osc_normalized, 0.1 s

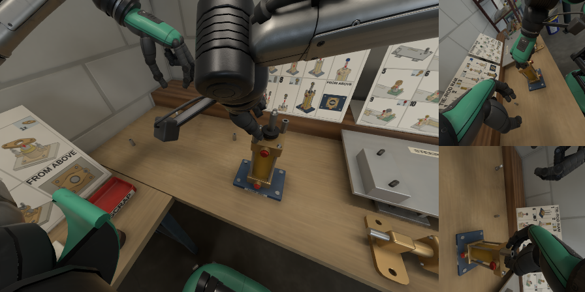R 411 78 1043, 26 -45 -86, 79 61 -7, 17, tips 14 31 124, 24 63 125, 6 63 125, -10 41 64, -22 40 57. L 437 290 1122, 1 -1 -100, -35 94 -1, 40, tips 15 -20 125, 23 -74 125, 6 -75 126, -10 -41 66, -22 -39 60. Base. Head 24 36. Camera 153 36 1256, 63 33 -71, 40 -91 -7

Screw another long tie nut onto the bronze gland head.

[-0.001, -0.004, 0.000, 0.001, -0.001, 0.267, 0.65, 0.000, 0.000, 0.000, 0.000, 0.000, 0.000, 0.000, 0.000, 0.000, 0.000, 0.000, 0.000, 0.000, 0.000, 0.000, 0.000, 0.000, 0.000, 0.000, 0.000, 0.000, 0.17, 0.000, 0.000, 0.000, 0.000, 0.000, 0.000, 0.000, 0.000, 0.000, 0.000, 0.000, 0.000, 0.000, 0.000, 0.000, 0.000, 0.000, 0.000, 0.000, 0.000]
